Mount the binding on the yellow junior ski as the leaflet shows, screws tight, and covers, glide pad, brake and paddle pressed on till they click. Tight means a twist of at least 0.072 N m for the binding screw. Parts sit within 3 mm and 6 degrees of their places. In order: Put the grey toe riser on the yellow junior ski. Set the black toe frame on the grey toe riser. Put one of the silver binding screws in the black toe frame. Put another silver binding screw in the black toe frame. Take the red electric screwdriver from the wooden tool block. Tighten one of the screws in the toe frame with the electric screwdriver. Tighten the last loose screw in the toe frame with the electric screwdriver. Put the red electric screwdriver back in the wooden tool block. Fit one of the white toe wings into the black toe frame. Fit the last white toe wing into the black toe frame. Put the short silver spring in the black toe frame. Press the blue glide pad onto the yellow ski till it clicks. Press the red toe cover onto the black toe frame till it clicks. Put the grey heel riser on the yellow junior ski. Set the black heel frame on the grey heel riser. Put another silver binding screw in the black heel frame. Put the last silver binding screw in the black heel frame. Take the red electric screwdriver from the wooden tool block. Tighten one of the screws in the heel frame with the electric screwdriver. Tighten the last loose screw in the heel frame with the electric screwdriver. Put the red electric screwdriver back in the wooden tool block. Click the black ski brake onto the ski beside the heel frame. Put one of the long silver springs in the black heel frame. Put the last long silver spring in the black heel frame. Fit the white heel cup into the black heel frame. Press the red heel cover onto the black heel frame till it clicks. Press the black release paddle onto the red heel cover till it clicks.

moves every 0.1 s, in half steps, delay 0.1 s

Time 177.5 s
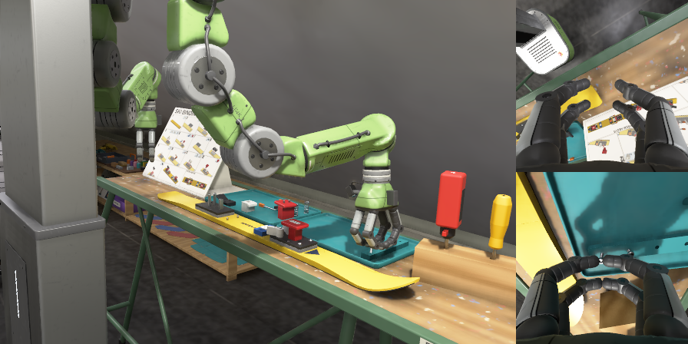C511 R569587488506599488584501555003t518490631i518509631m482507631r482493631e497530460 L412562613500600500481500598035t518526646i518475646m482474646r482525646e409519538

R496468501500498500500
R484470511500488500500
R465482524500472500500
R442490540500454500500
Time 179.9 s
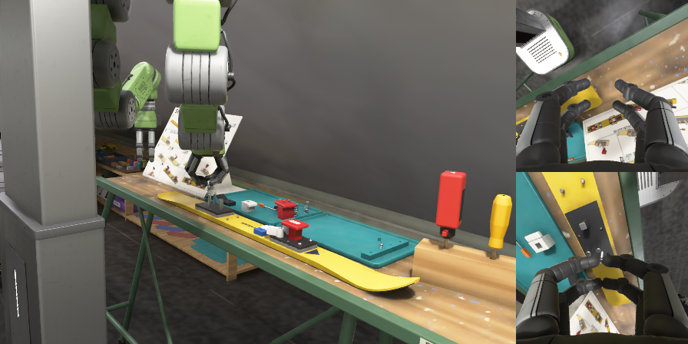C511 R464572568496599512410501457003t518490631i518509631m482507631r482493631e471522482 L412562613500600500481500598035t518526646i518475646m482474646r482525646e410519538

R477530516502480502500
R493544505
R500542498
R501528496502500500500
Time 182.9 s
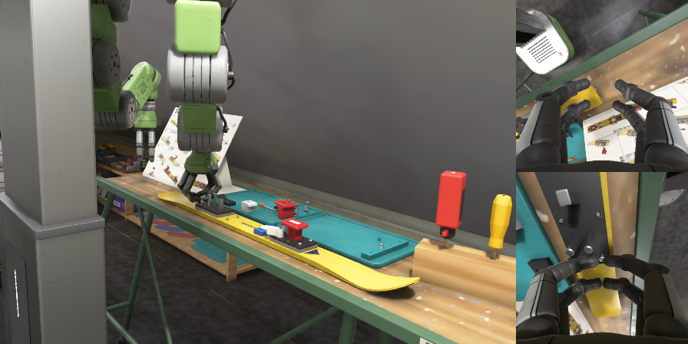C511 R460586571493599512416500445006t518488631i518511632m482509631r482491631e470524486 L412562613500600500481500598035t518526646i518475646m482474646r482525646e410519538

R503462494500502500500t500497500i500504499
R519450483500508500500m500504500
R542448469500514500500
R574462453500522500500
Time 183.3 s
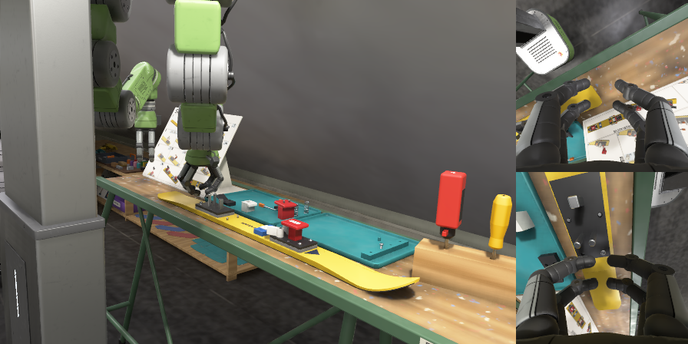C511 R462579570493599512415501448014t518485631i518515631m482514631r482486631e471523485 L412562613500600500481500598035t518526646i518475646m482474646r482525646e409519538

R599480439498530500500
R611494431498536500500
R613498432498536500500
R611500431498536500500
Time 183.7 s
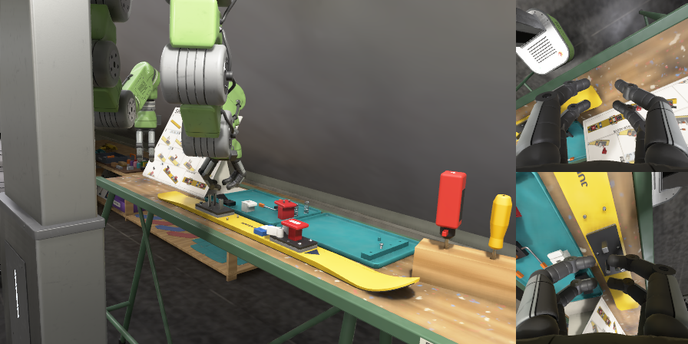C511 R480573559495599514406500465015t518484631i518515631m482515631r482485631e476525475 L412562613500600500481500598035t518526646i518475646m482474646r482525646e410519538

R611500431498536498500
R613502432498536498500
R613502432498536500500
R613500432498536500500
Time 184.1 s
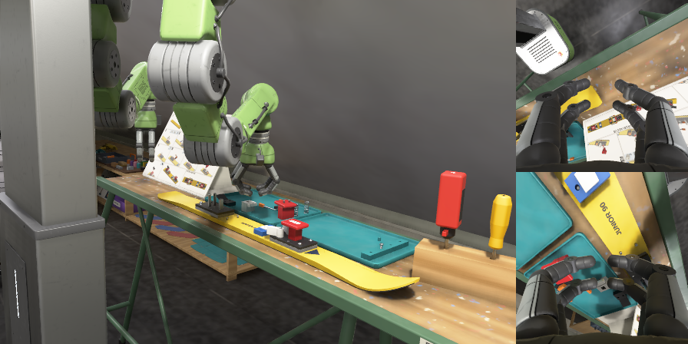C511 R503573545499599514400500490015t518484631i518515631m482515631r482485631e479527465 L412562613500600500481500598035t518526646i518475646m482474646r482525646e409519538

R613500430498538498500
R613500430498538498500
R611502429498536498500
R613500432498536498500
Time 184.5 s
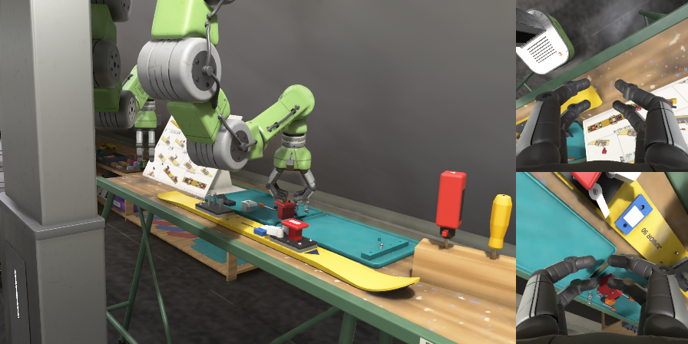C511 R527573532502599514401500516015t518484631i518515631m482515631r482485631e482528461 L412562613500600500481500598035t518526646i518475646m482474646r482525646e409519538

R613500432498536498500
R613500432498536498500
R611500431498536498500
R608500435498536500500
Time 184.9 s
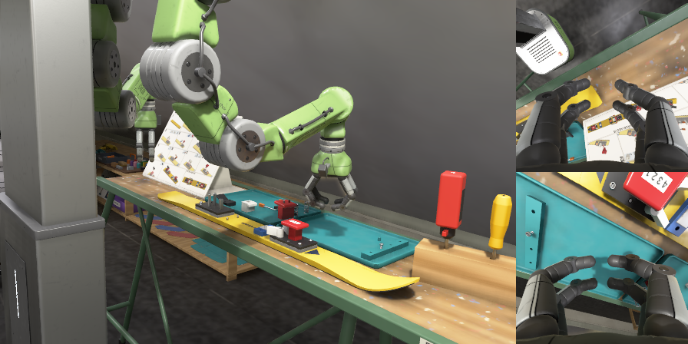C511 R550574518506599512409500541015t518484631i518515631m482515631r482485631e489527461 L412562613500600500481500598035t518526646i518475646m482474646r482525646e409519538

R601502438500534500500
R583502448500528498500
R565504459498520498500
R544508472498514498500
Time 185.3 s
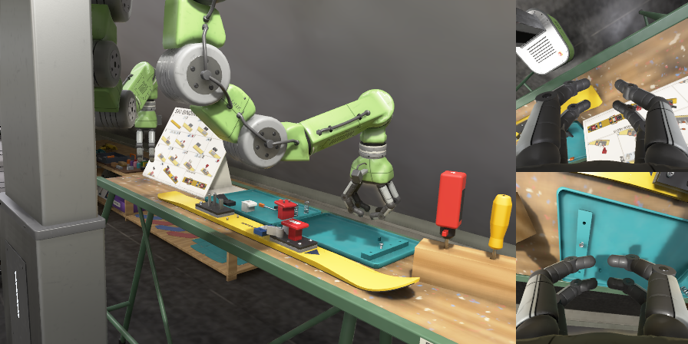C511 R570574506508599511421500561015t518484631i518515631m482515631r482485631e499525462 L413562613500600500481500598035t518526646i518475646m482474646r482525646e409519538

R530508479498510498500
R512506488
R503500494500502498500
Re500490500
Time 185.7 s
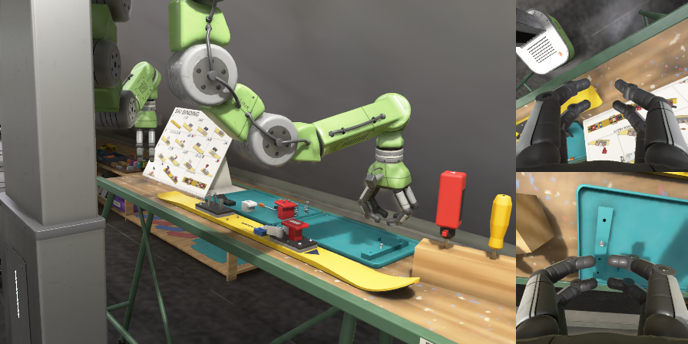C511 R578576502509599509425501566015t518484631i518515631m482515631r482485631e503524462 L412562613500600500481500598035t518526646i518475646m482474646r482525646e409519538

hold
hold
R500516500e502514502
R500534500
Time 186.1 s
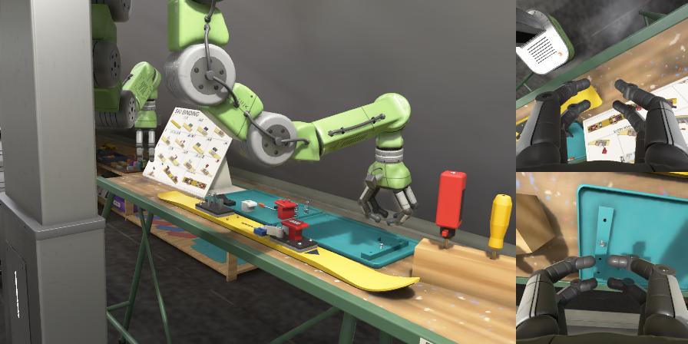C511 R578576502510599509425501567015t518484631i518515631m482515631r482485631e503524462 L412562613500600500481500598035t518526646i518475646m482474646r482525646e409519538

R498546500
R500546500
R498544498
R498530498
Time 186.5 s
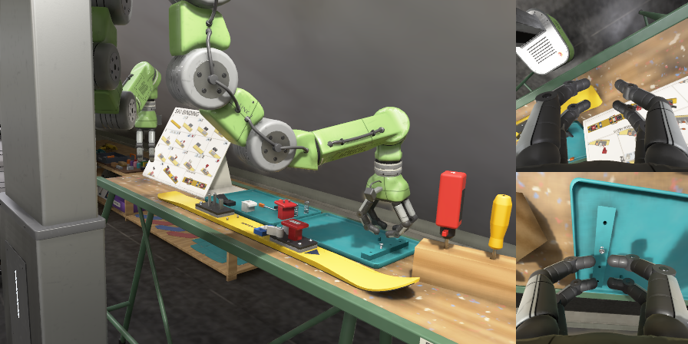C511 R578584502510599509425501566015t518484631i518515631m482515631r482485631e503527462 L412562613500600500481500598035t518526646i518475646m482474646r482525646e409520538

R498516498
hold
hold
hold
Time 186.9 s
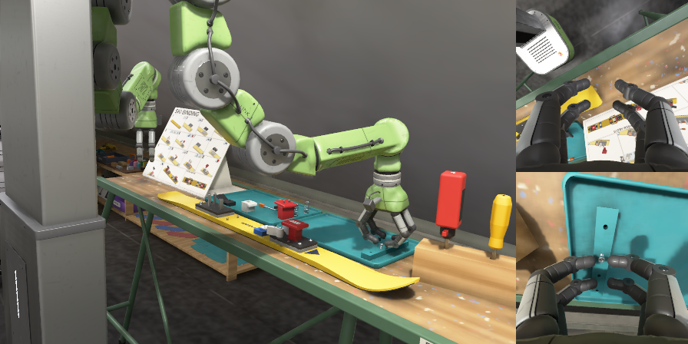C511 R578589502510599509425501567015t518484631i518515631m482515631r482485631e502528462 L412562613500600500481500598035t518526646i518475646m482474646r482525646e409520538

hold
Rt500504500i500497500m500497500r500503500
Rt500507500i500495500m500495500r500505500
Ri500495500m500495500r500505500
Rt500504500i500495500m500495500r500505500
Rt500499500i500499500m500495500r500505500
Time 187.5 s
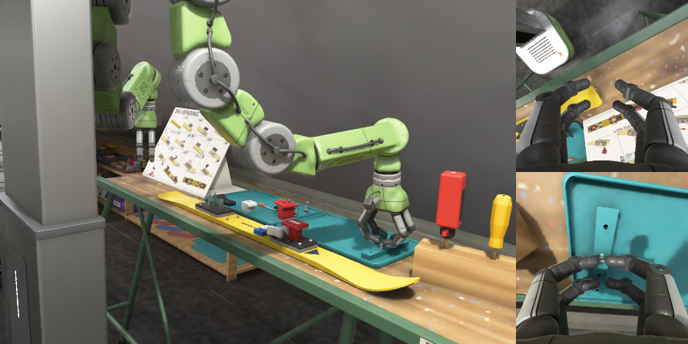C511 R578589502510599509425501567006t518490631i518512631m482511631r482489631e502528462 L412562613500600500481500598035t518526646i518475646m482474646r482525646e409520538

Rm500495500r500505500
Rt500500499i500498499m500499499r500501499
hold
R498498500t500502499i500497499m500500499r500500499
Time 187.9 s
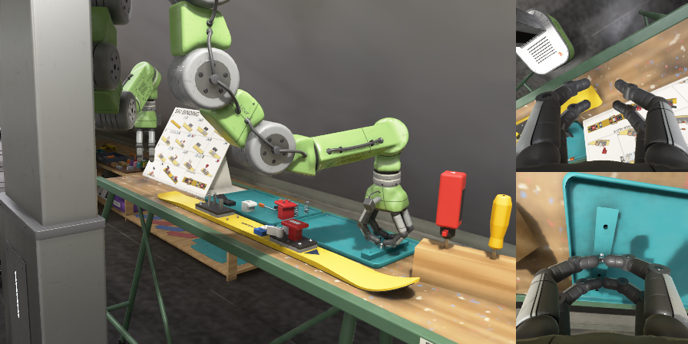C511 R578589502510599509425501567006t518489631i518511631m482507631r482493631e502528462 L412562613500600500481500598035t518526646i518475646m482474646r482525646e409520538

R498492500
R498486498
R500484498
R498482498
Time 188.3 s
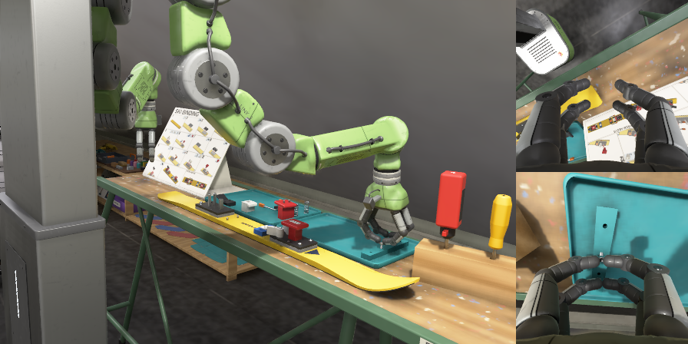C511 R578587502510599509425501566004t518490630i518510631m482507630r482493630e502528462 L412562613500600500481500598035t518526646i518475646m482474646r482525646e409520538

R498474500
R496464501
R477458514500494500500
R451460532500486502500
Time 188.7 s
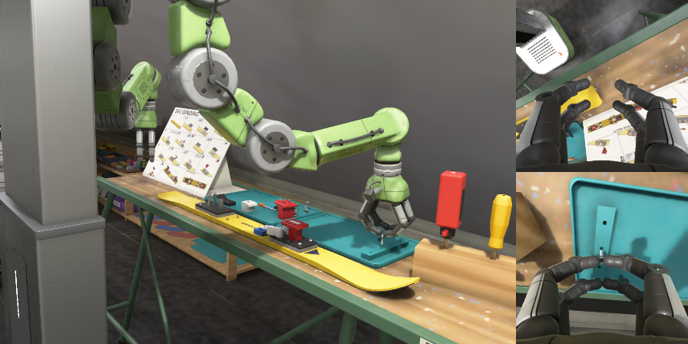C511 R577582502510599510425501567003t518490630i518510631m482507630r482493630e502527462 L412562613500600500481500598035t518526646i518475646m482474646r482525646e409520538

R423472551500480502500
R405486563500474500500
R393496569500472500500
R393498571500470500500
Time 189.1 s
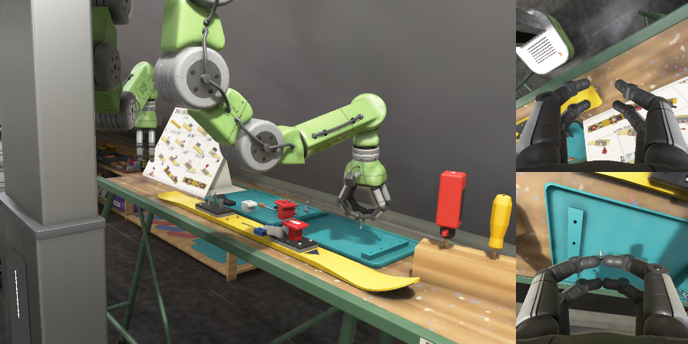C511 R563576512509599511417501556003t518490630i518509631m482507630r482493630e495527462 L412562613500600500481500598035t518526646i518475646m482474646r482525646e409520538

R395500572500470502500
R395500570502472502500
R395500570502472502500
R395500570502470502500
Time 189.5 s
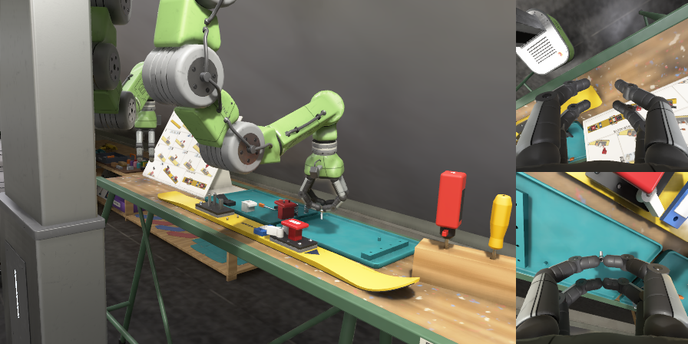C511 R541576527507599512407502538003t518490630i518509631m482507630r482493630e487529463 L412562613500600500481500598035t518526646i518475646m482474646r482525646e409520539

R395498572502470502500
R395498572502472502500
R395500572502472502500
R395500570502470502500
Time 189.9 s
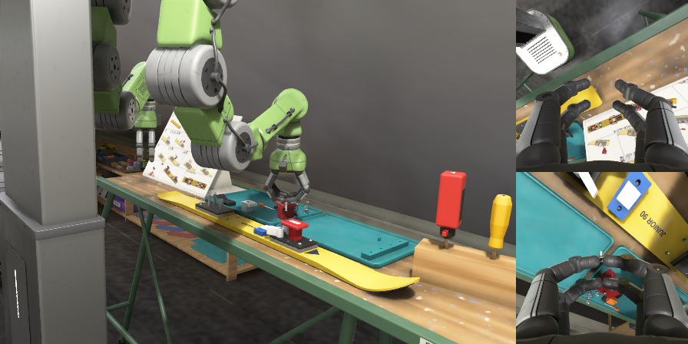C511 R519576542504599513402502518003t518490630i518509631m482507630r482493630e483529467 L412562613500600500481500598035t518526646i518475646m482474646r482525646e409520538

R395498570502470500500
R395498572502472500500
R395500570502472502500
R395498570502470502500
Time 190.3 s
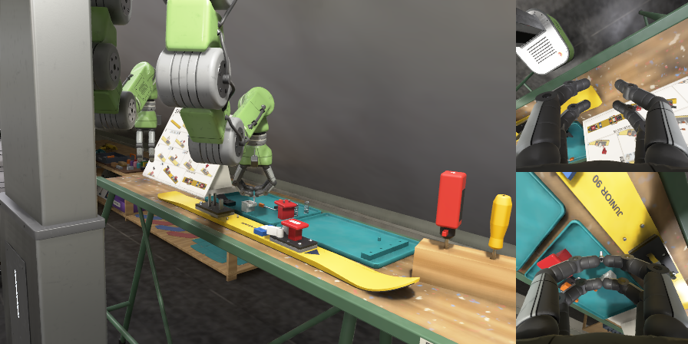C511 R497576557501599513400502497003t518490630i518509631m482507630r482493630e479528475 L412562613500600500481500598035t518526646i518475646m482474646r482525646e410520538

R398500568502472502500
R405504563502474500500
R425510551502480500500
R444514536502484502500
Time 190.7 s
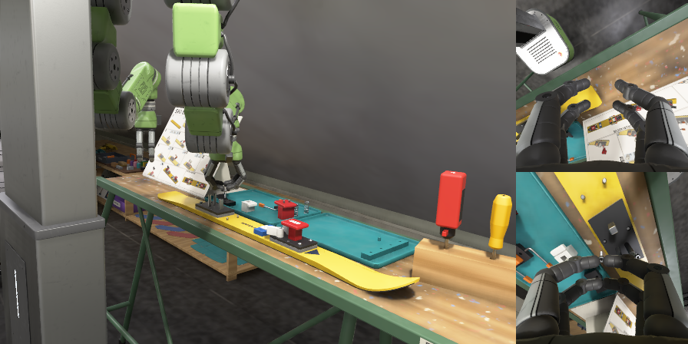C511 R476577571499599513403501477003t518490630i518509631m482507630r482493630e474524487 L412562613500600500481500598035t518526646i518475646m482474646r482525646e410520538

R465520522502490502500
R479520512502494500500
R491514504
hold
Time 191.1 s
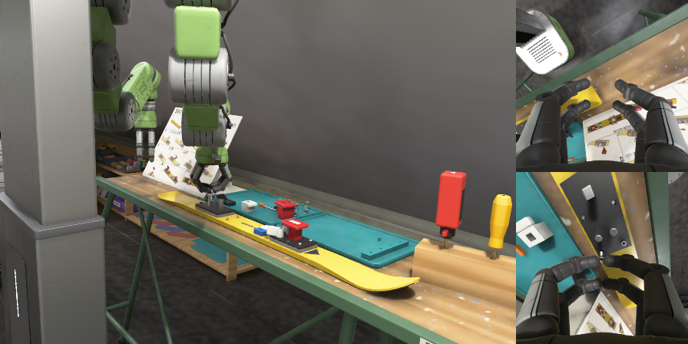C511 R468581577497599512405501469003t518490630i518509631m482507630r482493630e472522492 L412562613500600500481500598035t518526646i518475646m482474646r482525646e410520538

hold
hold
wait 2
R503498496
hold
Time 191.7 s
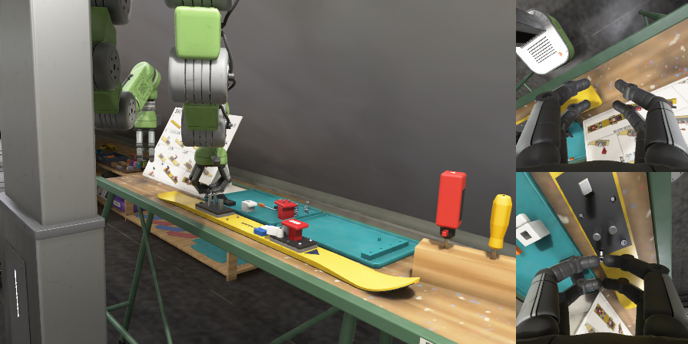C511 R467582578497599513405501469003t518490630i518509631m482507630r482493630e472522492 L412562613500600500481500598035t518526646i518475646m482474646r482525646e409520538

hold
hold
R501496494
R502496490
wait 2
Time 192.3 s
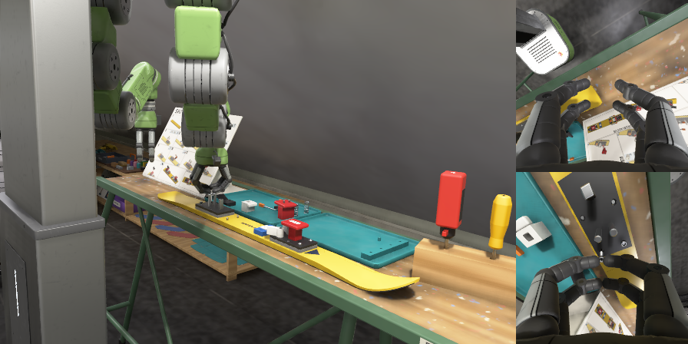C511 R468581577497599513405501469003t518490630i518509631m482507630r482493630e472523492 L412562613500600500481500598035t518526646i518475646m482474646r482525646e410520538

hold
R500498498
hold
R500500498500500502500
R498502498
R498504498
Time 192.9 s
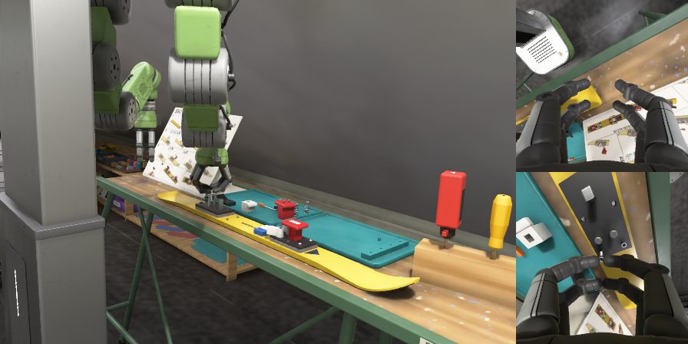C511 R468581577497599513405501469003t518490630i518509631m482507630r482493630e472523492 L412562613500600500481500598035t518526646i518475646m482474646r482525646e410520538

R498504498502500500500
R500506498
R501506496
R500506498
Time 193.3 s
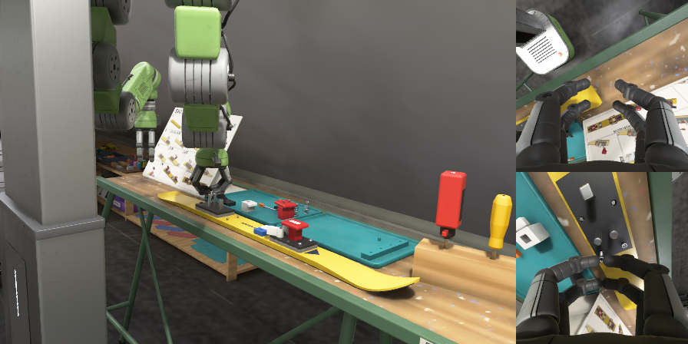C511 R468583577496599513405500469003t518490630i518509631m482507630r482493630e472523491 L412562613500600500481500598035t518526646i518475646m482474646r482525646e410520538

R498508498
R498508498
R500508498
R500508498
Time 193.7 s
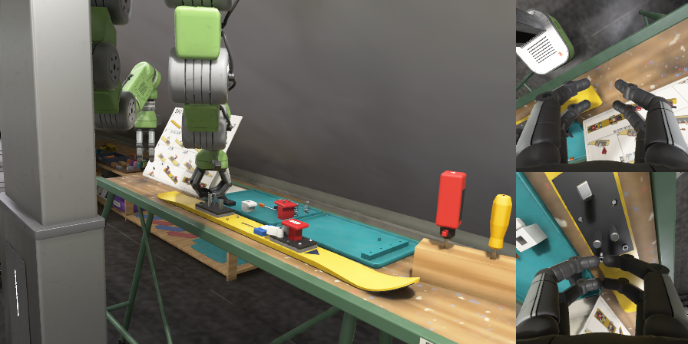C511 R468584577496599513405500469003t518490630i518509631m482507630r482493630e472523491 L412562613500600500481500598035t518526646i518475646m482474646r482525646e410520538

R500508498
hold
hold
hold
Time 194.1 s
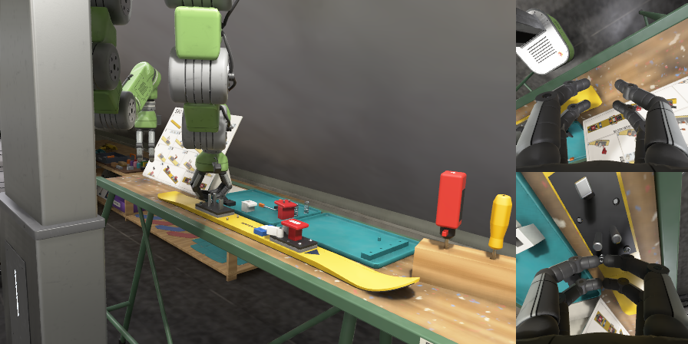C511 R468586577496599513405500469003t518490630i518509631m482507630r482493630e472523492 L412562613500600500481500598035t518526646i518475646m482474646r482525646e410520538

Ri500499500
Rt500501500i500499500
R498496498t500499500i500501500m500501500r500499500
Rt500498500i500502500m500502500r500498500
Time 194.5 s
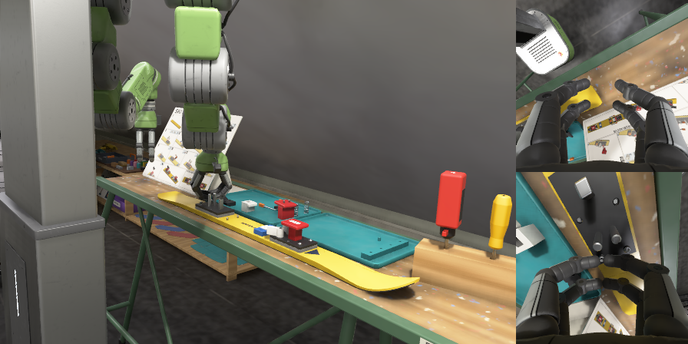C511 R468586577496599513405500469003t518490631i518510631m482507630r482493630e472523492 L412562613500600500481500598035t518526646i518475646m482474646r482525646e409520538

R500494498t500497500i500503500m500503500r500497500
R501494496t500495500i500505500m500507500r500493500
R501482496
R499474496t500498500
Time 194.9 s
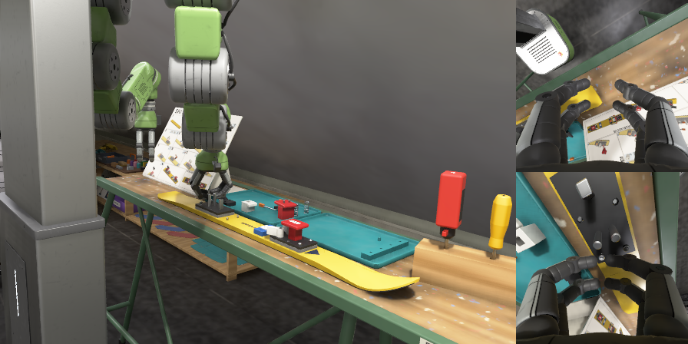C511 R468585577496599513405500469011t518486631i518513631m482512630r482488630e472523492 L412562613500600500481500598035t518526646i518475646m482474646r482525646e410520538

R500478498
R500490498
hold
hold
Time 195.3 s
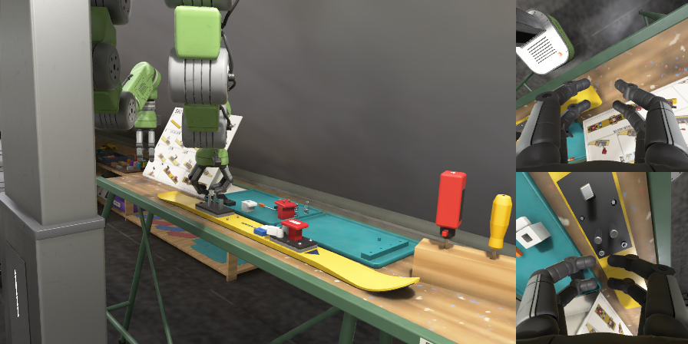C511 R468582577496599513405500469014t518485631i518515631m482515631r482485631e472523491 L412562613500600500481500598035t518526646i518475646m482474646r482525646e410520538

hold
Rt500493506i500507506m500507506r500493506
Rt500475516i500525515m500525516r500475516
Rt500459517i500540517m500540517r500460517
Rt500455510i500546510m500546510r500454510
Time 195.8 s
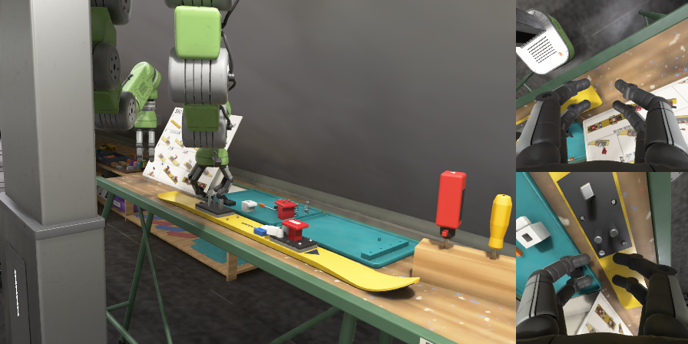C511 R468582577496599513405500469043t518470643i518529642m482529642r482471642e472523492 L412562613500600500481500598035t518526646i518475646m482474646r482525646e410520538

Rt500465501
Rt500480498i500522498m500522498r500478498
Ri500510498
hold
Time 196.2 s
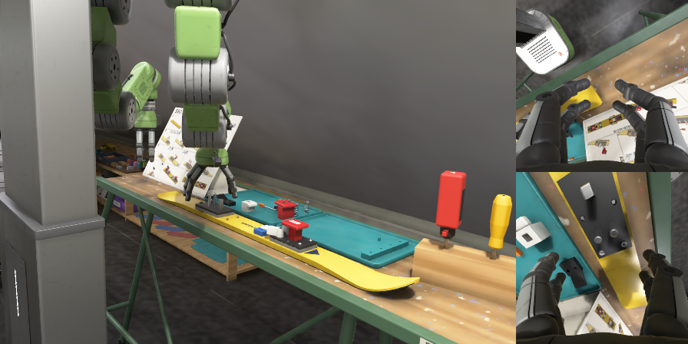C511 R468582577496599513405500469126t518427647i518571648m482571648r482429648e472523492 L412562613500600500481500598035t518526646i518475646m482474646r482525646e410520538

R500496498t500504499i500498499m500498499r500502499
R501480496t500510500i500492500m500491500r500509500
R505460493500502500500t500512500i500489500m500489500r500511500
R515436483500508500500t500511500i500489500m500489500r500511500
